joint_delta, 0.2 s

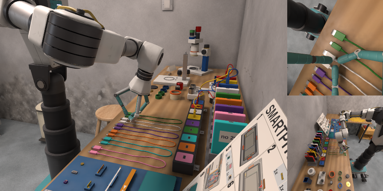R joints 79 31 -101 120 92 -79 92, 351 -23 -1, -34 2 -94, 94 -6 -34, 12, tips 0 -13 168, 11 6 167, -11 6 167. Torso joints 377. Base. Camera 611 -766 409, -23 90 -36, 97 25 -1

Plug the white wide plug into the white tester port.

R495499488496489512499499i500500501m500500501 B500500500
